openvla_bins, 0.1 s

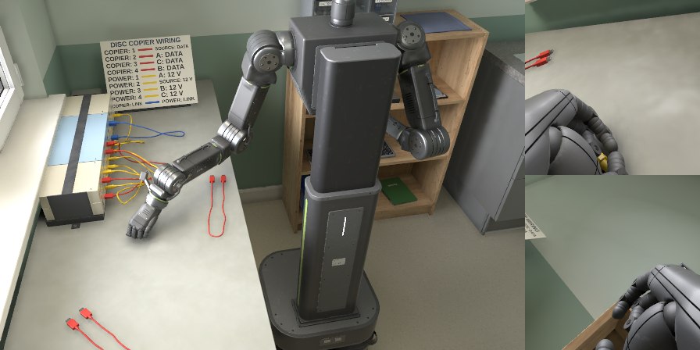R 266 -302 1766, -43 -8 90, -46 -84 -30, 13, tips 14 21 90, 14 57 91, 6 37 62, -9 34 55, -18 32 51. L -373 170 1378, -31 65 70, 45 -55 71, 0, tips 15 -32 90, 15 -47 92, 5 -36 62, -8 -34 56, -18 -33 51. Base. Camera 1783, 1 -79 -62

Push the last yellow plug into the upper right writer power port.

128 128 128 128 128 128 42 128 128 128 128 128 128 128 128 128 128 128 128 128 128 128 131 129 127 128 128 128 0 128 128 128 128 128 128 128 128 128 128 128 128 128 128 128 128 128 128
